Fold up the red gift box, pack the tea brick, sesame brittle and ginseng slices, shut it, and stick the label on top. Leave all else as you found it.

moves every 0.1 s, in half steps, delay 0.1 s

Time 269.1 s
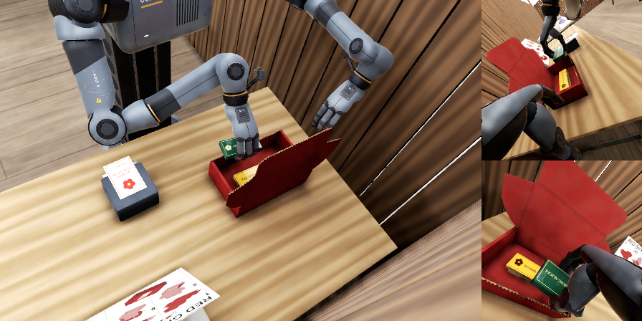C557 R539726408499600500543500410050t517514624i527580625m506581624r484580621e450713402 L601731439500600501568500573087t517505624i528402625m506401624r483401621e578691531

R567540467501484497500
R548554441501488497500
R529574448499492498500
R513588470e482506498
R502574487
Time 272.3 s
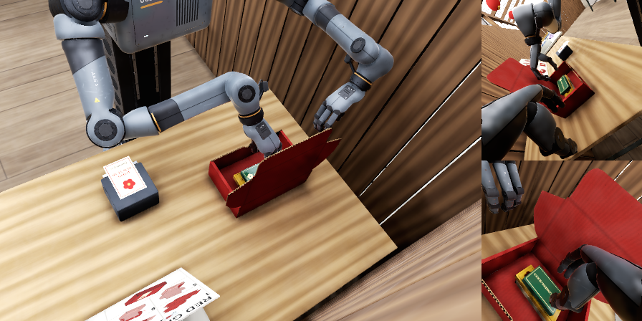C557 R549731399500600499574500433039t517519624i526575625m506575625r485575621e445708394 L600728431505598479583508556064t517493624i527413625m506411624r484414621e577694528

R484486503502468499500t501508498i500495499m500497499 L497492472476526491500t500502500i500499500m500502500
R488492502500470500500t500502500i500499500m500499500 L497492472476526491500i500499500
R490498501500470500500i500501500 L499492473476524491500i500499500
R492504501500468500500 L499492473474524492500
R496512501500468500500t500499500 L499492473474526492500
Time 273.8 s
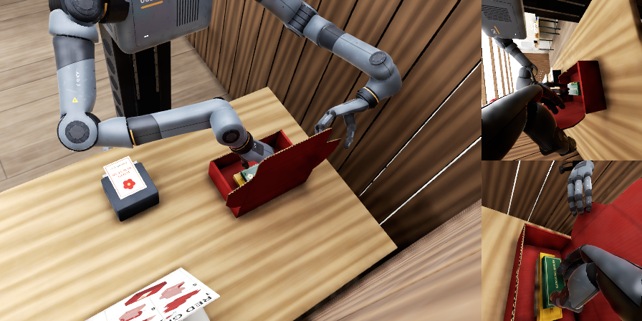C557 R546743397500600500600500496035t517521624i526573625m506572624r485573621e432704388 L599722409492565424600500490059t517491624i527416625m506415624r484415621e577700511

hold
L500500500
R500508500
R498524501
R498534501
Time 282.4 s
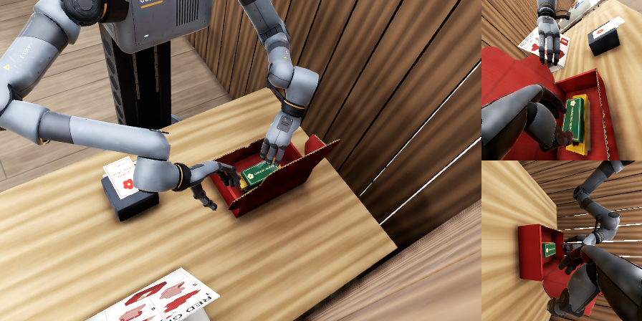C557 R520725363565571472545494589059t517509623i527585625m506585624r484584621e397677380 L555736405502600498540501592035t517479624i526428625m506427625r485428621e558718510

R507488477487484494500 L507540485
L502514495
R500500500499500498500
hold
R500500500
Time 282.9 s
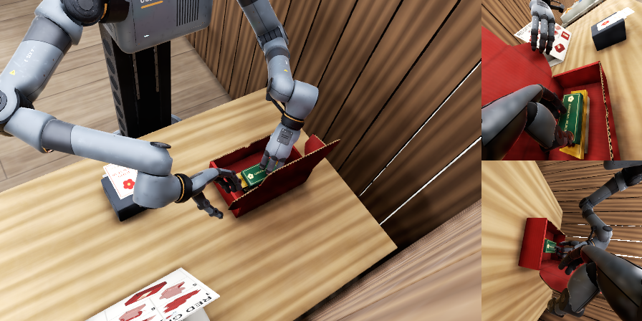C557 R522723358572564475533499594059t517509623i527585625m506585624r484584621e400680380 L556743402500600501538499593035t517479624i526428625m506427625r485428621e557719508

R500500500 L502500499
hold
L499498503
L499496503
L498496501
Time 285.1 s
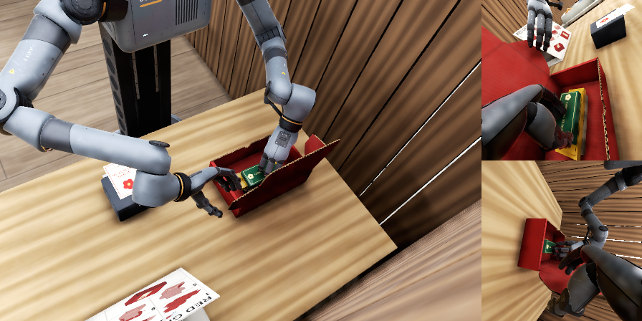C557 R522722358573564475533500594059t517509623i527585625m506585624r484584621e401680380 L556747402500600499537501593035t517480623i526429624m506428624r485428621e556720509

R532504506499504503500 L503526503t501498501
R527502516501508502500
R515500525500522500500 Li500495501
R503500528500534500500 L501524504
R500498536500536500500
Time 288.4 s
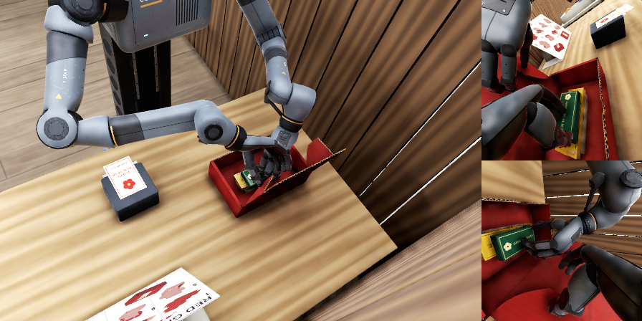C557 R550721380549564441577500564059t516509624i527585625m506585624r484584621e422701386 L556747402500600499538501593034t517478624i526428625m506427624r485428621e556720509

R427502489 Lt500503500
R451502485t501500500
R482502491500500500500t501501500
Li501494502
hold
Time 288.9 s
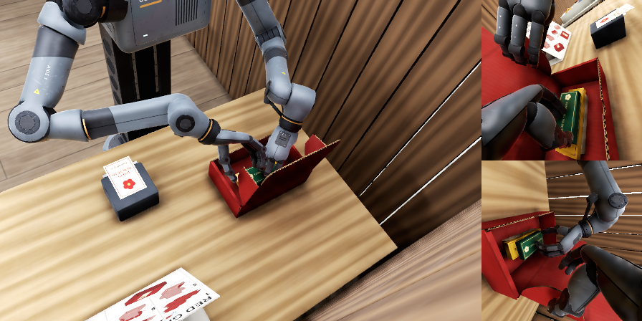C557 R535720380547564439580500561060t517509623i527585625m506585624r484584621e407700388 L556747402500600499538501593034t517479623i526428625m506427624r485428621e556720509

hold
hold
R502504495 Li501493501
R504504492
hold
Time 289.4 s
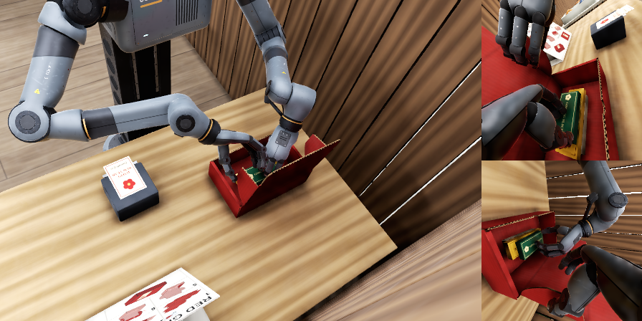C557 R535720380546564439580500561059t517509623i527585625m506585624r484584621e407700388 L556747402500600498538502593035t517479623i526429625m506427624r485428621e556720509

hold
Lt501502501i501492500
hold
R496502506t500504500i500496500m500496500r500496500 L499512504t501506501i501488500m500497500r500496500
R475496532502502499500t500510500i499490500m500491500r501491500 L493472515t500508500i501488500m500496500
R462486549504506499500t500512500i499488500m500488500r501488500 L487436530503502501500t500508500
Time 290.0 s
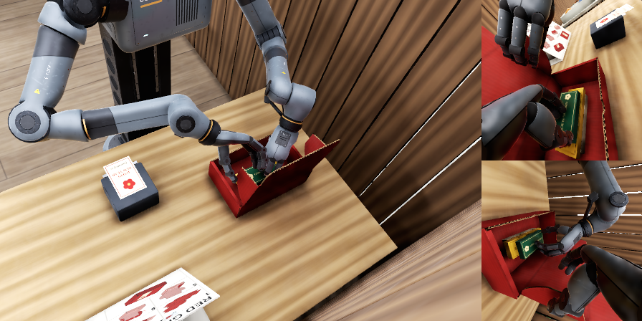C557 R535720380546564439580500561058t517510623i527584625m506584624r484584621e407700388 L556747402500600500538500593037t517479624i526425625m506427624r485427621e556720509

R473472539508516493500t500511500i499488500m500488500r501488500 L492420551491506503500t500501500i500501500
R493462517515524489500t500508500i500495500m500495500r500495500 L503436571481512506500t500498500i499506500
R508458499519528487500t500502500i500496500m500496500r500496500 L516456583474514511500i499507500e475500593
R514456493520530489500t500502500 L525470586471516514500e461502598
R514454491518530490500i500498500 L533480578469516515500e458500586
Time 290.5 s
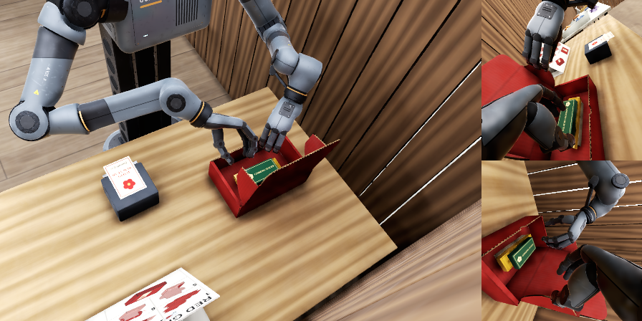C557 R530712386540569439589487544030t517523624i526569625m506570625r485570621e407708395 L556730419494599486545516588045t517484624i526422625m506423624r485424621e553719529

R513454494517530488500t500499500 L542492560469518515500i500501500e465500558
R512454492517530488500t500502500i500499500m500499500 L558512533471518514500e479504520
R514454491517528488500t500501500i500501500m500500501 L575530508471516514500
R514454491517528488500i500501500m500499500 L586540492469516515500
R514456491517528488500m500500499 L582546487470514512500
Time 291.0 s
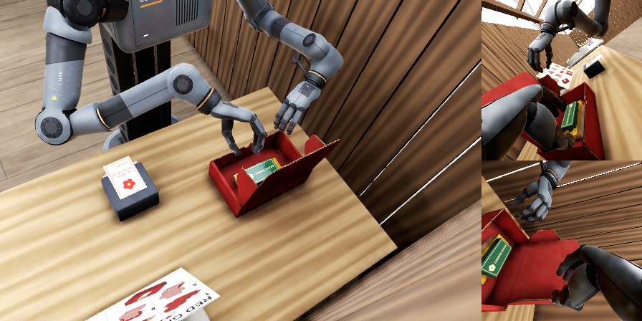C557 R534699384532575442595472515027t517525624i525568625m506569625r486568621e421713397 L570732428478589460553545572044t517484624i526423625m506423624r485424621e549720532

R512454492518530490500m500500499 L561556486476512510500
R512452492517530488500i500499500 L538556487481510506500
R512452492517528488500 L518536492
R512454492517528488500
R512454492517528488500
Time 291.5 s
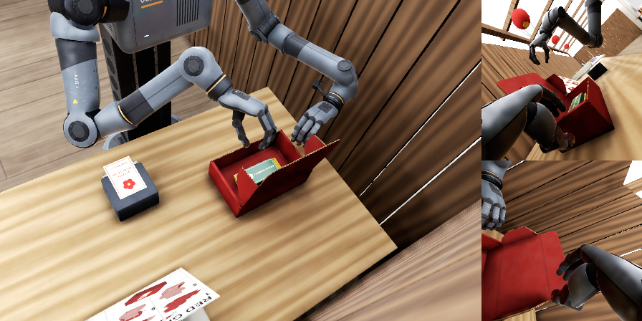C557 R537688382525581447592463487027t517525624i525568625m506568624r486568621e434714398 L582743425468579448555560558044t517484624i526423625m506423624r485424621e552721523

R514458491517530488500
R519466487518530490500 L500500500
R526474485518528490500
R532482483517528488500e545476495
R533488480515528489500e537468483
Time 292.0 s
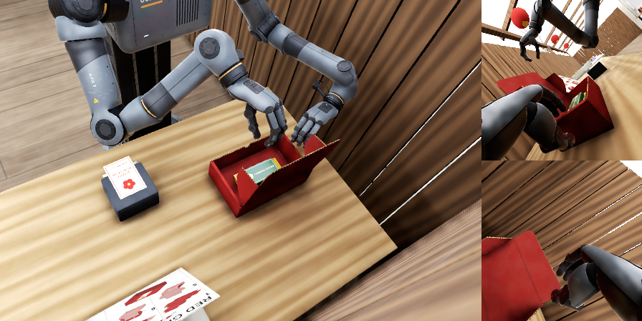C557 R541678380520587455580459457027t517525624i525568625m506568624r486568621e450710399 L582743425468579448555560558044t517484624i526423625m506423624r485424621e552721524

R537494479517528488500e531464481
R541498478517528488500e530464483
R543498477517528488500e533460485
R542504475515528489500e526464485
R538522470513522489500e511468482
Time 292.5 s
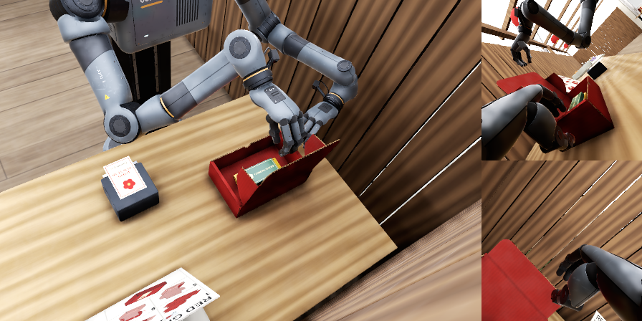C557 R552677374519591464561461431027t517525624i525568625m506568624r486568621e460701395 L582743425469580448555560558044t517484624i526423625m506423624r485424621e552721524

R531534468508514493500e500484487
R516522480505506496500e499496496
hold
hold
hold
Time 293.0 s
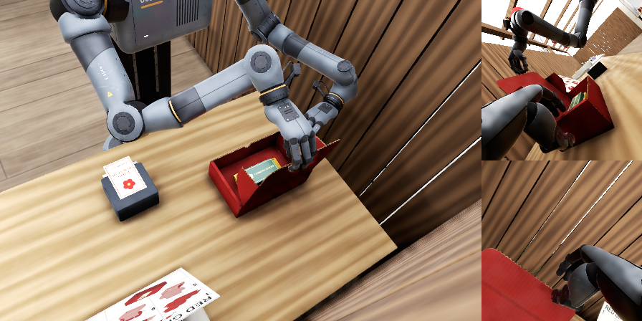C557 R559682369520593469550463422027t517525624i525568625m506568624r486568621e462696393 L582743424468580448555560558044t517484624i526423625m506423624r485424621e552721524

hold
hold
R498500501
R497498503 L498500501
hold
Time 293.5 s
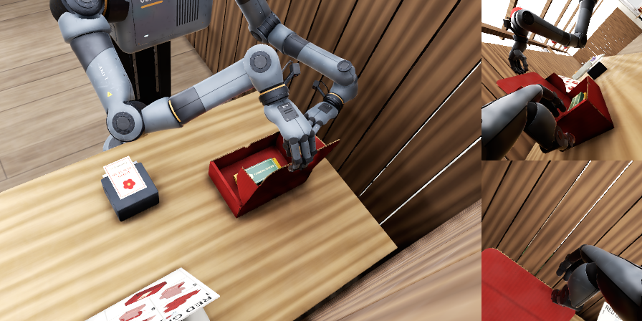C557 R558682369520593469550463422027t517525624i525568625m506568624r486568621e461696393 L582743425468580448555560558044t517484624i526423625m506423624r485424621e551721524

hold
hold
L500502500
L500510500500498500500
L498518501
L498522501500498500500
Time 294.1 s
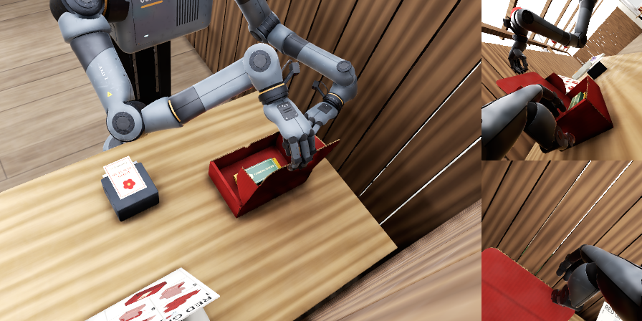C557 R558681369520593469550463422027t517525624i525568625m506568624r486568621e461696393 L582745425469580448555560559044t517484624i526423625m506423624r485424621e551722524

L498524501
L497522499
L497516497i500505500
L494514496i499507500
R499500496 Li499509500
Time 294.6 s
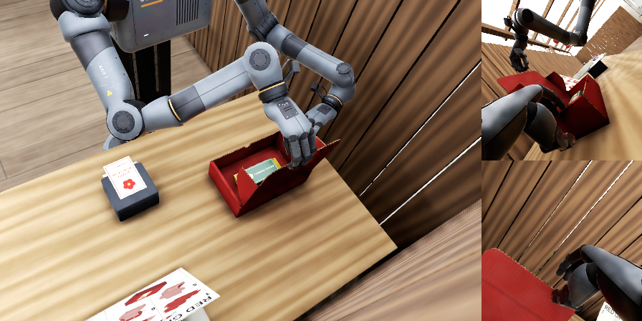C557 R558681370520593469550463422027t517525624i525568625m506568624r486568621e461697393 L582746425468578446553561558046t517484624i527418625m506423624r485424621e550722524

L494514496i499509500
Li499510500
R501506497t500503500i500497500m500498501r500496500 Li499510499
R504524499t500505500i500495500m500496501r500495500 Li499511499
R504540501500498500500t500505500m500496500r500495500 Li499511499
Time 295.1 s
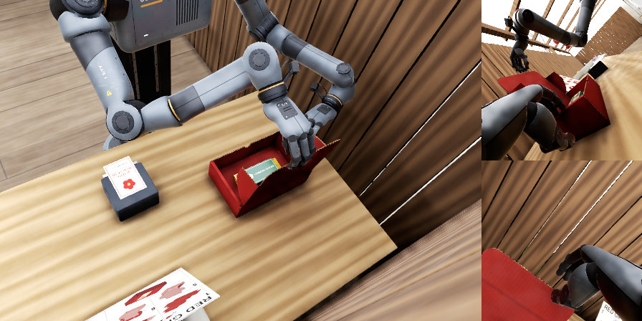C557 R558681370520593469550463422026t517525624i525567625m506568624r486568621e461697393 L582746425468578446553562558045t517484624i527420625m506423624r485424621e550722523

R501544502t500504500i500495500m500494500r500495500 L497514497i499511499
R499540503t500504500i500495500m500494500r500495500 Li499512499
R500524500t500504500i500495500m500495500r500495500 Li499512499
Rt500504500i500495500m500494500r500494500 L497514499i499512499
Rt500504500i500495500m500494500r500494500 L497514499i499512499
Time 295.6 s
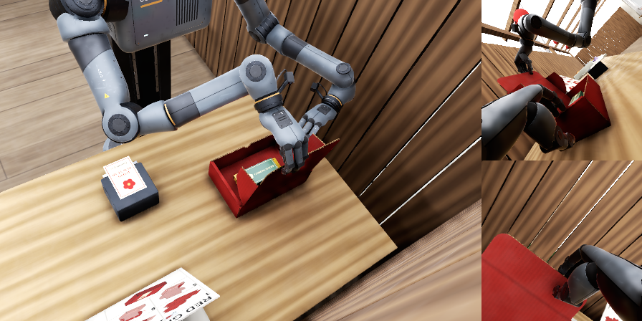C557 R558690371520593469551463422011t517532624i525559625m506560625r486559621e458701394 L582746425468578446553562558044t517484624i526422625m506423624r485424621e550722523

Rt500504500i499495500m500494500r501494500 Li499512499
Rt500501500i500496500m500497500r500499499 L497514499i499512498
Rt501511496i500495497m500498498r500497499 Li499512498
Rt502522492i499490495m500496497r500496498 Li499512498
Rt503528487i499487493m500493495 L500514500i499512498
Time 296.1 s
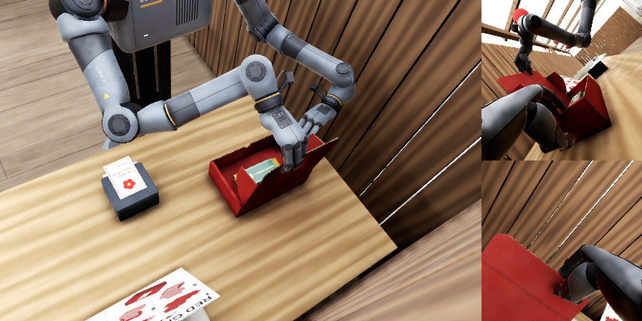C557 R558690370520593469551463422002t517535624i524554625m506554625r487555621e458701394 L582746425468578446553561558044t517484624i526423625m506423624r485424621e550722523

Rt503526488m500493496r500495498
Ri499486494m500492496
Rt504525489
R500500500497500499500
R495502510487500494500 Li499513498
R487506519478500486500
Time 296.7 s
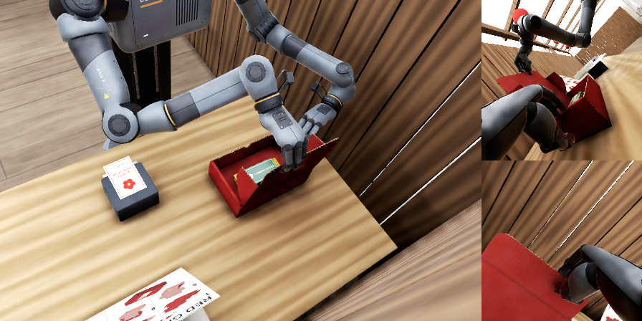C557 R558691371520593469551463422000t517538623i524553624m506553624r487554621e458701394 L582746425468578447553561558044t517484624i526423625m506423624r485424621e550722523

R484510527473500482500
R484516527470500481500e453522499
R484524527468500481500e453520497
R483532525468502481500e454520501 L500514500
R484540522470502481500
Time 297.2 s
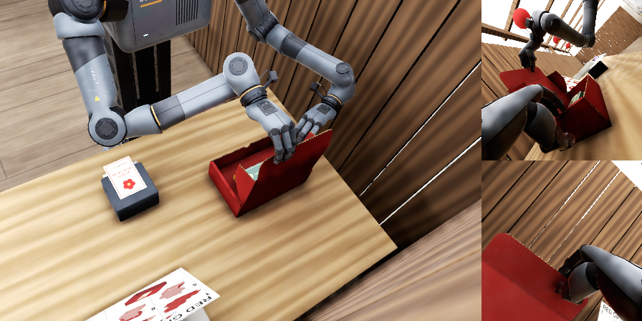C557 R554691377535577447543437435000t517538623i524553624m506553624r487555621e447707394 L582746425468578446553561558044t517484624i526423625m506423624r485424621e550722523

R489546518471500482500r501493497
R492550513471500482500r500494498
R493554511471500482500
R496554508471500482500
R498550505470500481500e489502498
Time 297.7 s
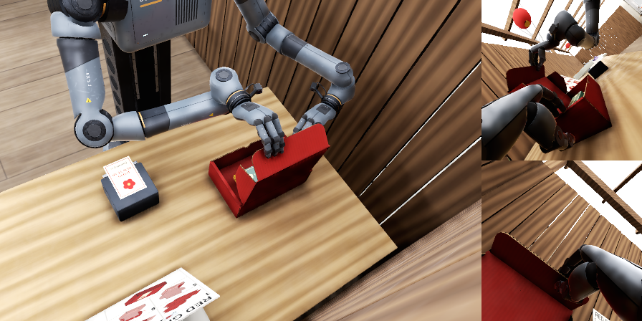C557 R550698383548548427527412460000t517541622i524554624m506554624r487554621e437711395 L581745425469578446553561558043t517484624i526424625m506423624r485424621e550722523

R498546501470500481500e497498497
R501542497473500484500
R503530497484500491500
hold
hold
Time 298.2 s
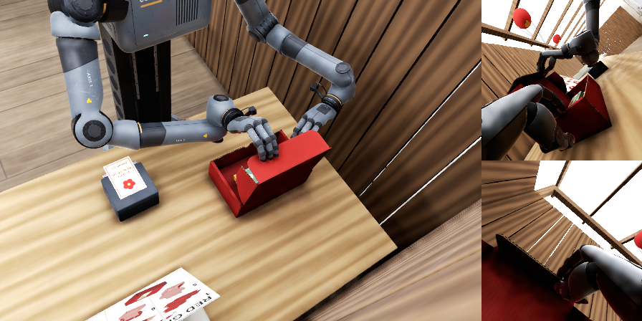C557 R549704384553524419513403481000t517540622i524554624m506554624r487553621e437711395 L582745425469578446553561558043t517484624i526424625m506423624r485424621e550722523

Rt503523490i499486494m500493497r500497499
R501510497506502504500t502512496i499493498m500497499r500499499
R500512500510500505500t501500500i500501500m500499500r500501500
R500514500513500508500t500499500m500501500
R501514497517500511500t500499500i500502500m500502500r500502500
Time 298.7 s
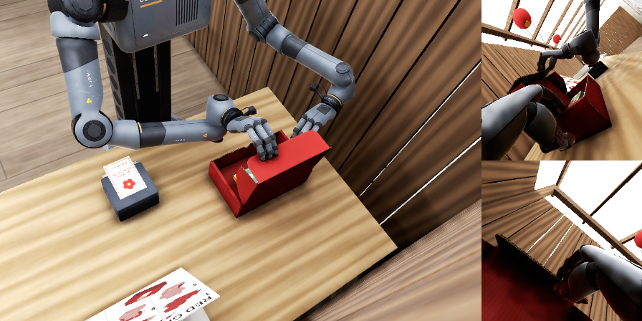C557 R549705384553526419515403478000t517538623i524554625m506555624r487554621e436711395 L582745425468578446553561558043t517484624i526424625m506423624r485424621e550722523

R500512500522502516500t500498499m500502499r500502500
R500510500527502518500t500497499i500502499m500502499r500503500
R500508500530500519500t500490500i501510500m500508500r499507499
R500508500530500519500t500482501i502516499m500513500r499512499e503506508
R500508500530502519500t500481501i502520499m500518499r499514500e506506506
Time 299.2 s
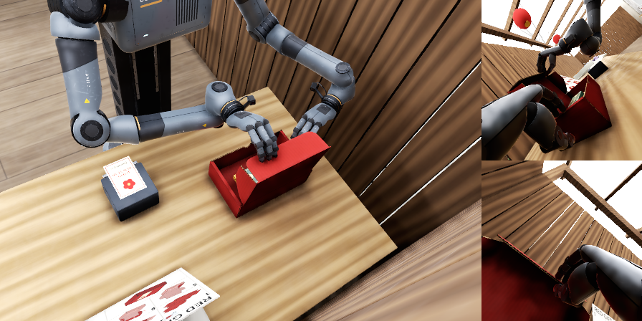C557 R548706385548548427527412460012t517533622i525561625m506562624r486559621e434714398 L582745425468578446553561558043t517484624i526424625m506423624r485424621e550722523

R500508500529502518500t500484501i502522498m500521498r499516500
R499510503527500518500t500491500i501511500m500518498r499513500
R501510502525500517500i500501501m500507500r499512499
R500512500524500515500m500497501r499508499
R501518497522500514500i499495501m500493502
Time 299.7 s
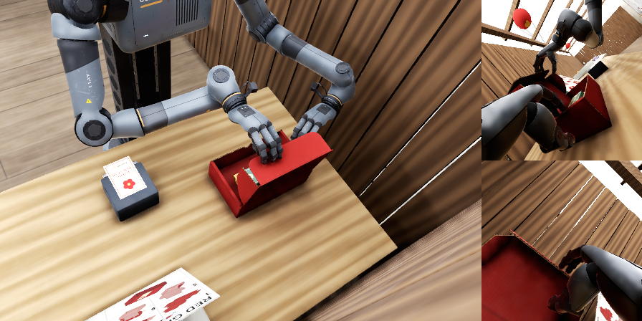C557 R547709387538571441540430441059t517512624i527586624m506589623r484583621e437715400 L582745425468578446553561558043t517484624i526424625m506423624r485424621e550722523

R502522495519502513500i499494500m500494501r500498501
R504526494517502511500i500495500m500494500r500495501
R504526492516500509500i500496500m500494500
R504526492516500509500m500493500r500497500
R507524489514500510500e506496500
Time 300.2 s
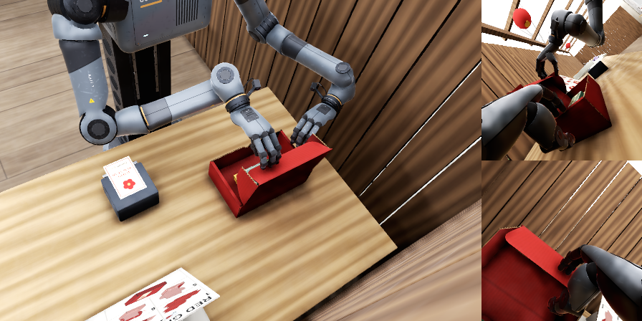C557 R547713387530583454546445431054t517512623i527581625m506583624r484583621e439717402 L582745425468578446553561558043t517484624i526424625m506423624r485424621e550722523

R508520487511500509500m500498500e508494497
R506514487508502506500m500502500e506498498
R506510492m500503500
Ri500499500
R502500499503500501500
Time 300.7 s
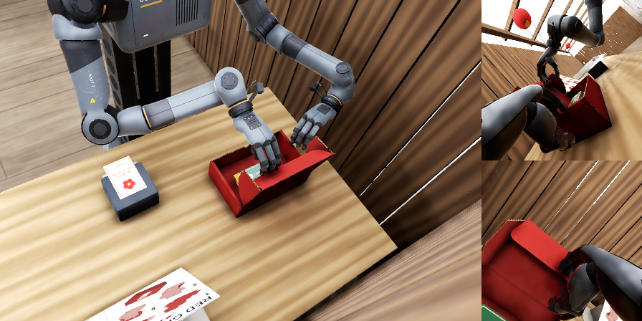C557 R548716386525588461548453426052t517512623i527580625m506581624r484582621e441716402 L582745425468578446553561558043t517484624i526424625m506423624r485424621e550722523

R492480513511500507500
R484456527522500514500i500501500
R487438523525500517500
R495434510525500517500e558476495
R507438496520500514500i500501500e552458474
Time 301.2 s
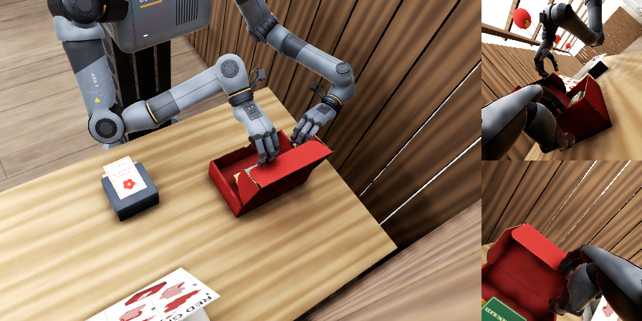C557 R544707391517595474552469421053t517512623i527580625m506581624r484582621e449714403 L582745425468578446553561558043t517484624i526424625m506423624r485424621e550722523

R513438483514500510500e547448463
R519428476e540436455
R528420476e542434462
R545426464497500497500e544440474
R556444453494500496500
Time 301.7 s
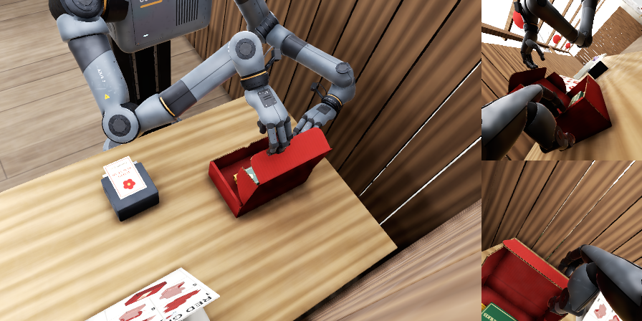C557 R548690387511598482554479418053t517512623i527581625m506581624r484582621e459701395 L582745425468578447553561558043t517484624i526424625m506423624r485424621e550722523

R541470465
R516492486 L500514500
hold
hold
hold
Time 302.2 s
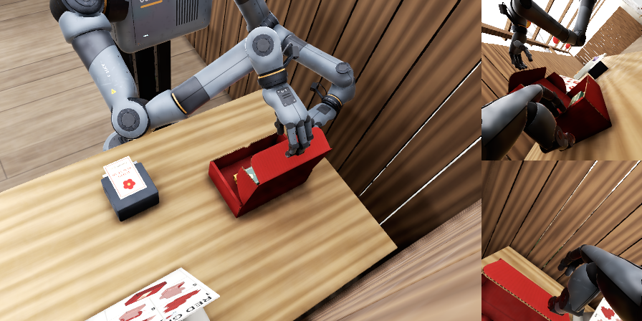C557 R555682381513597480553476419053t517512623i527581625m506581624r484582621e464694393 L582745425468578447553561558043t517484624i526424625m506423624r485424621e550722523

hold
R506502498
R506504498
hold
hold
hold
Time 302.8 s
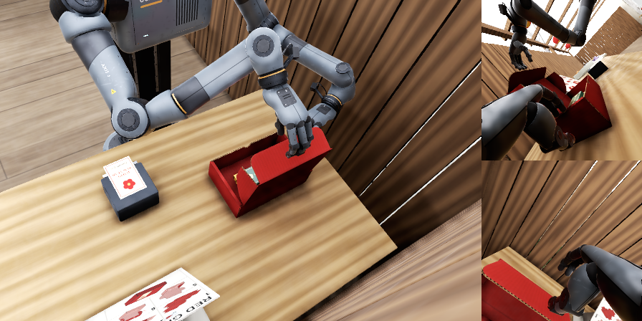C557 R556682381513597480553476419053t517512623i527581625m506581624r484582621e464694393 L581745425468578447553561558043t517484624i526424625m506423624r485424621e550722523

R518518492513500508500t500503500i500499500r500498500e509484495 Li499512498
R533534485524500515500t500507500i500497500m500498500e518468492
R538540483529500518500t500502500i500499500m500499500e525460492
R537540485529500518500t500505500i500497500m500498500e525458494
R537540485529500518500t500498500i500501500m500499500e528456497
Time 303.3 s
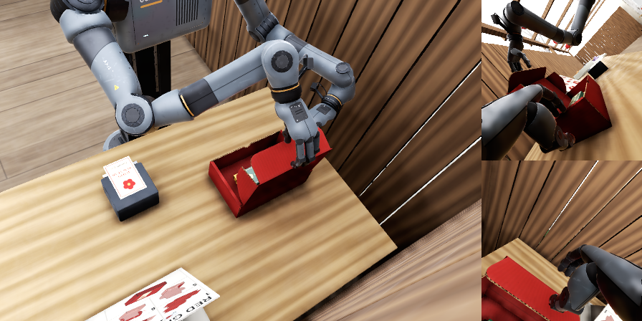C557 R562690379500600499555499416047t517516623i526579625m506580624r484580621e469686392 L581745425468578447553561558043t517483624i526424625m506423624r485424621e550722523

R534540488527500516500i500501500e525458498
R513542506518500509500i500501500e500476487
R491542524e480506486
R483540525500500500500 L500512500
R486536522
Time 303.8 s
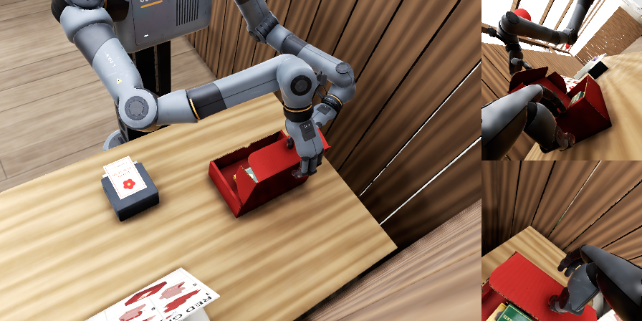C557 R564700381492599512554514417049t517514623i527580625m506579624r484580621e470682390 L582745425468578447553561558043t517483624i526424625m506423624r485424621e550722523

R492534513
R495534510
R496532508
R494532508 Li499511499
R488530521
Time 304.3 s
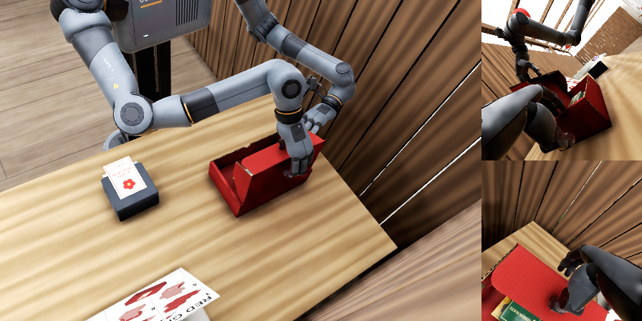C557 R562707385492599512554514417049t517514623i527580625m506579624r484580621e467688390 L581745425468578447554561558043t517483624i526424625m506423624r485424621e550722523

R478528535
R474530541
R474534541 Li499511498
R476540540e479526505
R479542537
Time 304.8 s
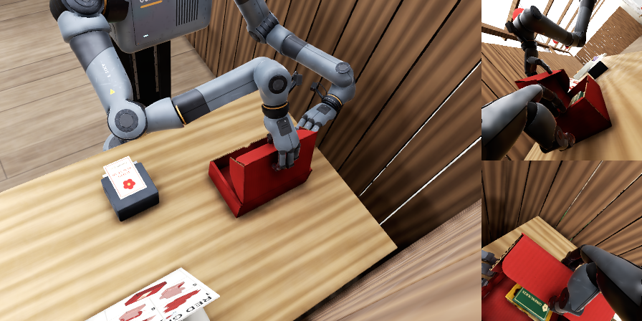C557 R555715395493599511554513417051t517512623i527581625m506580624r484580621e462695392 L582745425468578447554561558043t517483624i526424625m506423624r485424621e550722523

R486530522i500498500
Rt500505500m500499500r500495500
Rt500509500i500496500m500498500 Li499510498
hold
Rr500499500
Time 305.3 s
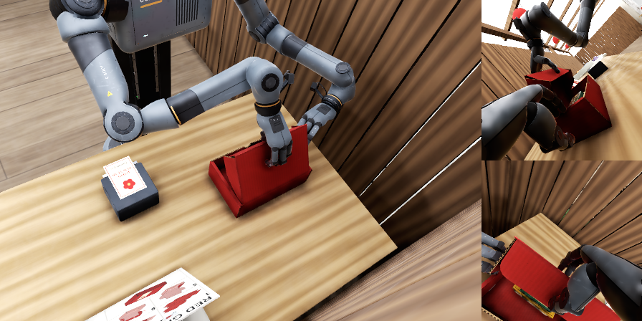C557 R553719398493599511554513417051t517513624i527580625m506580624r485577621e459698392 L582745425468578447554561558043t517483624i526424625m506423624r485424621e550722523

Rm500498500r500499500
Rt501505499
R499510503498500501500t501503500i500499500m500499500
R492524513490500495500t500502500
R487536523482500489500t500501500
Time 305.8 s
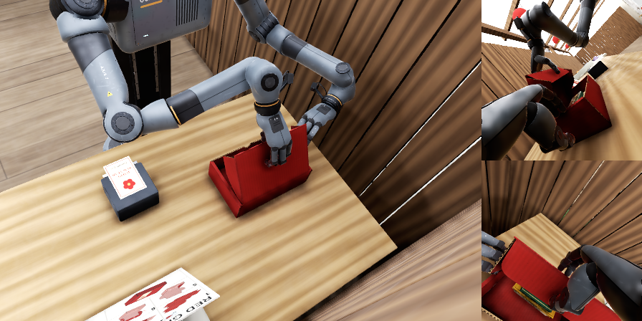C557 R552721400495600507555509417050t517513624i527580625m506580624r485577621e457700393 L582745425468578447554561558043t517483624i526424625m506423624r485424621e550722523

R487534523481500487500
R489530518483500489500t501504499
R492528513484500491500t501506499 L500514500
R494528513484500491500t501508499i500498500m500498500 Li499510499
R494526513485500493500
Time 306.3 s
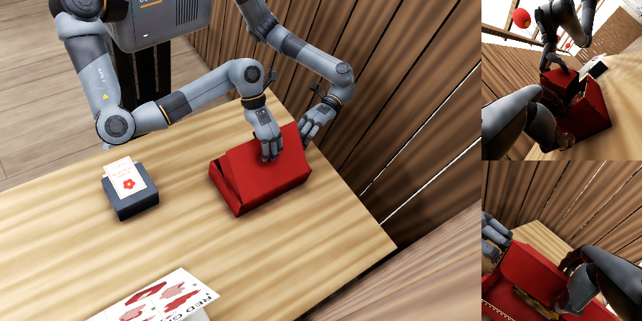C557 R549726404506599491554490417052t517512623i527580625m506581624r485577621e452703393 L581745425469578447554561558043t517483624i526424624m506423624r485424621e550722523

R495526510485500493500t500507500
R495526510484500491500t500505500m500498500
R493528511483500489500t500504500e487504500
R492530513481500487500e489504499
R492530513478500486500t500503500i500499500m500498500
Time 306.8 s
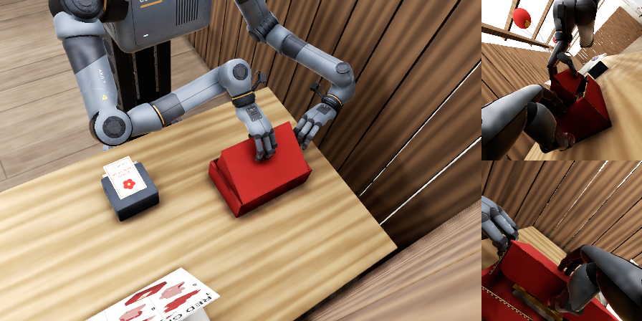C557 R547732407516596475552471420051t517514624i527580625m506581625r485577621e449706393 L582746425468578447554561558044t517483624i526423625m506423624r485424621e550722523

R493530515481500487500i500498500
R494526513487500492500t500504500i500497500m500496500r500499500
R496516508492500496500t501507499i500495499m500495499
hold
Ri500496500
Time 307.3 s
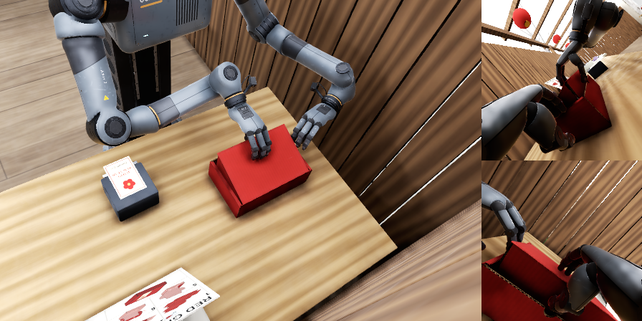C557 R546737410524590463549456425051t517514624i527580625m506582625r485577621e447707394 L582746425468578447553561558044t517483624i526423625m506423624r485424621e550722524

Rm500497499
R501504497t500504500i500498500 Li499511498
R503502501505500502500t500503500m500498500 L503506503
R506498511513500508500t500501500i500499500m500500501 L515484512501500497500
R506492517519500513500t500499500i500501500m500501500r500501500 L531464521
R503490516522500514500t500499500i500502500m500501500r500502500 L541454526i500498501
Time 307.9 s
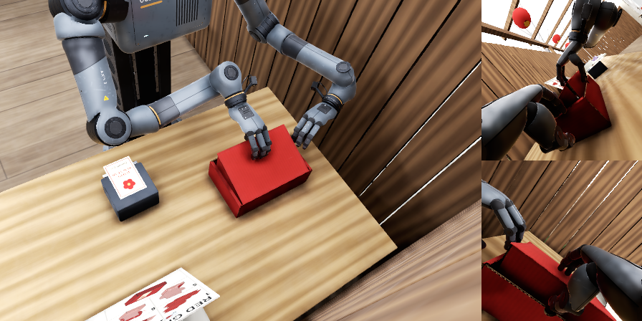C557 R546737410522592467550460423051t517514623i527580625m506582625r485577621e447708395 L583744426469579447554561559040t517483624i526431623m506423624r485424621e551722524

R499492509522500514500t500498500i500502500m500502500r500503500 L539462527i501492502
R498496505522500514500t500497500i500502500m500502500r500503500e505498502 L522478516i501491501
R498498505519500513500t500493500i501506500m500505500r499509500 L508492504
R498500505516500509500t500489500i501511500m500509499r499513500
R496506508511500509500i501511500m500509499
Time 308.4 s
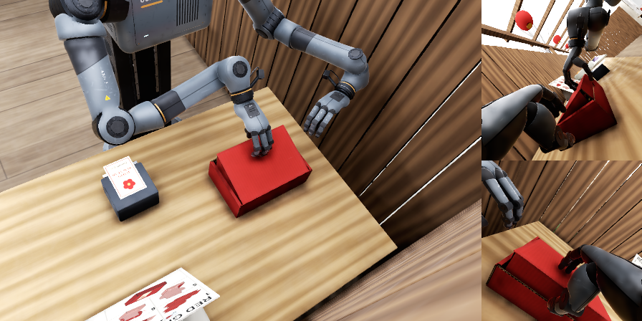C557 R545735414509599486554484417064t517508624i527587625m506589625r484585621e450709397 L590737430469579447554560559043t517483624i526424624m506423624r485424621e555719525

R496512508508500506500i501506500m500507499
R496516506505500502500i500501500m500504500
R495520504i500499500
R497522503i500498500m500500501
R496522501i500497500m500499501
